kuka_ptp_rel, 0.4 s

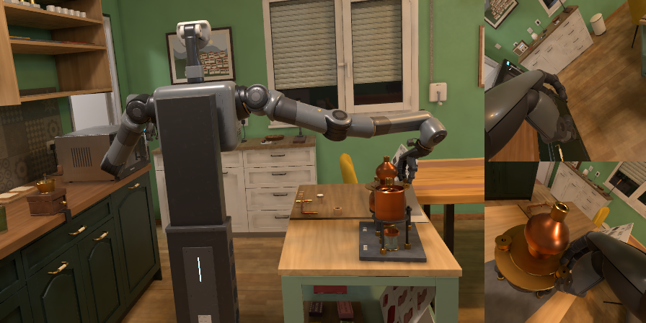R joints -20 64 47 44 93 -95 -83, 175 -755 1009, -4 13 -99, 93 36 1, 27, tips 17 25 124, 25 69 125, 6 68 124, -13 40 67. L joints 10 38 10 126 39 -97 13, 521 352 1168, 0 0 -100, -100 9 0, 17, tips 17 -23 108, 26 -69 109, 6 -44 75, -13 -40 67. Torso joints 811. Base. Camera -1575 -388 1464, 97 14 -20, 13 -99 -8

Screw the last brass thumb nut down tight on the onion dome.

R: PTP_REL {A1 -4.36, A2 -3.56, A3 3.66, A4 6.93, A5 0.12, A6 4.47, A7 11.74}
R: GRIP(15.9)
R: SET_thumb({thumb_x 0.9, thumb_y 10.3, thumb_z -2.0})
R: SET_index({index_x 0.0, index_y -6.5, index_z -1.1})
R: SET_middle({middle_x 0.0, middle_y -4.8, middle_z -1.4})
R: SET_ring({ring_x 0.2, ring_y 0.0, ring_z -0.8})
L: PTP_REL {A1 -0.01, A2 0.00, A3 0.05, A4 -0.06, A5 0.04, A6 0.03, A7 -0.06}
